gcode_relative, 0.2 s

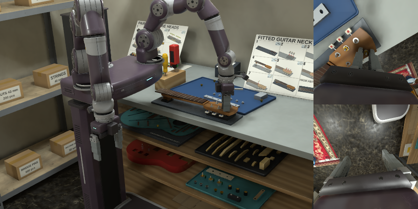R 301 -338 86, 0 0 -100, 0 100 0, 94. L 423 262 65, 1 0 -100, 67 -74 1, 20. Base. Camera 1237 -1153 767, -60 70 -39, 77 64 -5

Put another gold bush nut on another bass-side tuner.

T2 G91 G1 X-0.2 Y-0.2 Z10.2
